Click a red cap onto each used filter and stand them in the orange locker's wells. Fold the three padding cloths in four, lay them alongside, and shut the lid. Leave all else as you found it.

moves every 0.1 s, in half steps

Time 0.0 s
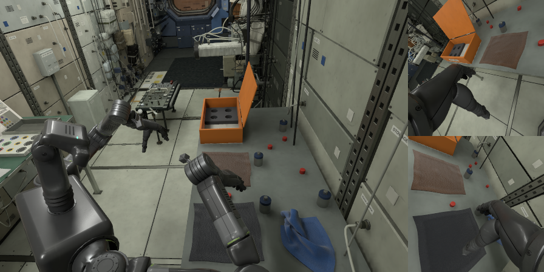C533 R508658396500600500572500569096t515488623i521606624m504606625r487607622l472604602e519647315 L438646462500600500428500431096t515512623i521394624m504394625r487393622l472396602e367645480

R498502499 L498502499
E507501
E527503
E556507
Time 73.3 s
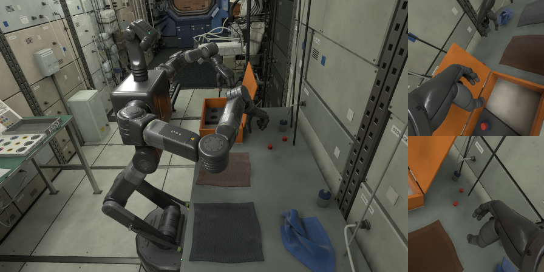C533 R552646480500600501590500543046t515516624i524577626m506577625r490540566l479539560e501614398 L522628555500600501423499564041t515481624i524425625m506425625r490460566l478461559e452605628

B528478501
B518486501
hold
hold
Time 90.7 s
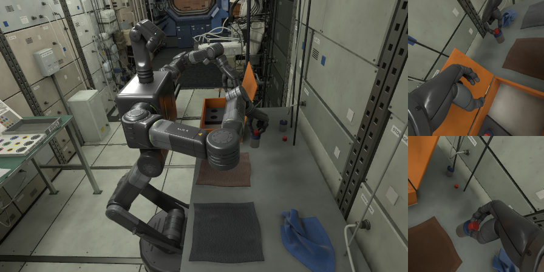C533 R549646476500600500593500536015t515530624i524559625m505562625r490542556l478541551e509605389 L527628551500600500423500563041t515481624i524425625m506425625r490460566l478461559e460605621

B499501500
B497502500
B496502500
B495503500
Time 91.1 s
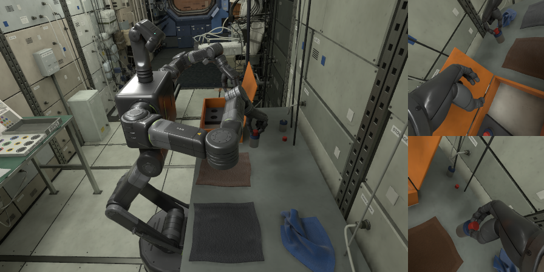C533 R548646477500600500593500536015t515530624i524559625m505562625r490542556l478541551e508605390 L526628552500600500423500563041t515481624i524425625m506425625r490460566l478461559e459605622

B494504500
B492504500
B492504500
B492505500
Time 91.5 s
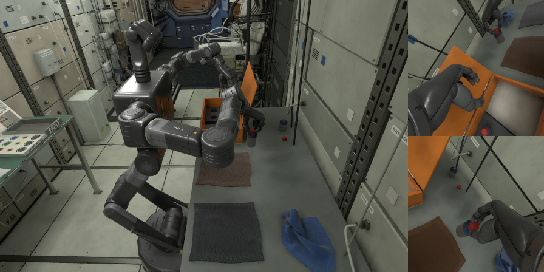C533 R545646479500600500593500536015t515530624i524559625m505562625r490542556l478541551e505605392 L523628554500600500423500563041t515481624i524425625m506425625r490460566l478461559e456605624

B491506501
Rt501521493i498490496 B491506501
B491505500
B491505500
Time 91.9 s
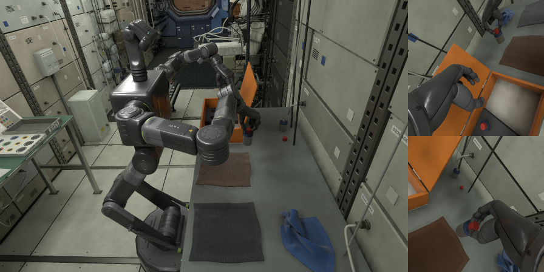C533 R541646482500600500593500536015t515530624i524559625m505562625r490542556l478541551e501605395 L519628557500600500423500563041t515481624i524425625m506425625r490460566l478461559e452605626

B492504500
B493504500
B494504500
B495503500
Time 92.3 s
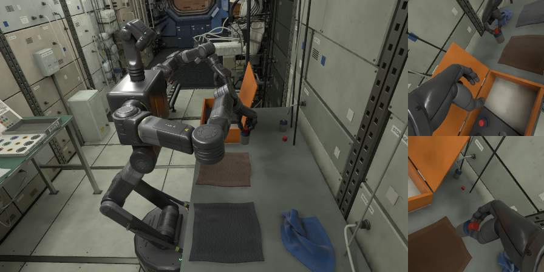C533 R538646483500600500593500536015t515530624i524559625m505562625r490542556l478541551e498605397 L516628558500600500423500563041t515481624i524425625m506425625r490460566l478461559e449605628

B496502500
B497502500
hold
hold
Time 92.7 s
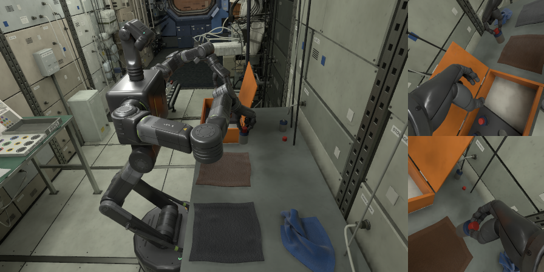C533 R537646484500600500593500536015t515530624i524559625m505562625r490542556l478541551e497605397 L515628559500600500423500563041t515481624i524425625m506425625r490460566l478461559e448605629

B499500500
B497501500
B496503500
B495504500
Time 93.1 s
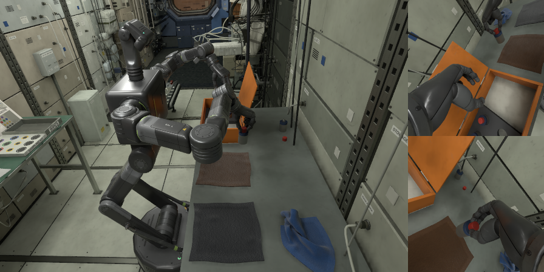C533 R536646485500600500593500536015t515530624i524559625m505562625r490542556l478541551e496605398 L514628560500600501423500563041t515481624i524425625m506425625r490460566l478461559e447605630

B493504501
B492504501
B492505500
B492505500
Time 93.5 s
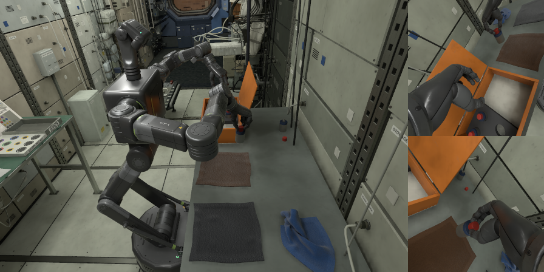C533 R533646487500600500593500536015t515530624i524559625m505562625r490542556l478541551e493605400 L511628562500600500422500563041t515481624i524425625m506425625r490460566l478461559e443605632

B491505500
B491505500
B491505500
B492505500
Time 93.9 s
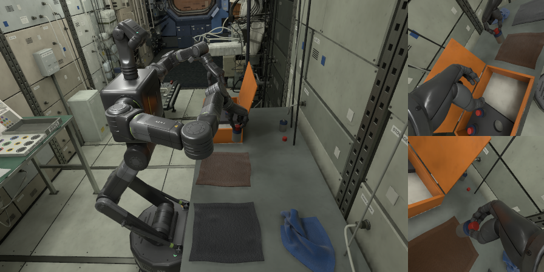C533 R529646490500600500593500536015t515530624i524559625m505562625r490542556l478541551e489605403 L507628565500600500422500563041t515481624i524425625m506425625r490460566l478461559e440605634

B493505500
B493504500
B494503500
B496502500
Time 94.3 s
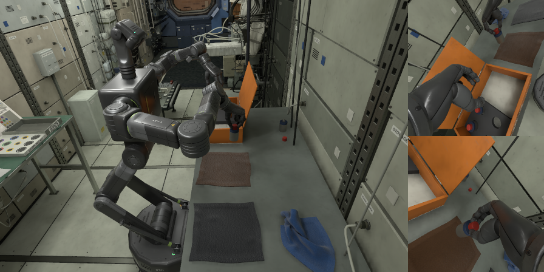C533 R527646492500600500593500536015t515530624i524559625m505562625r490542556l478541551e487605405 L505628567500600500422500563041t515481624i524425625m506425625r490460566l478461559e437605636

B497502500
hold
B497502500
B488507501
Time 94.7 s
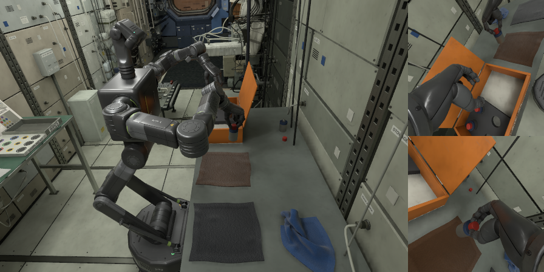C533 R526646492500600500593501536015t515530624i524559625m505562625r490542556l478541551e486605406 L504628567500600501422499563041t515481624i524425625m506425625r490460566l478461559e436605637

B475515501
B464522501
B460525501
B462523501
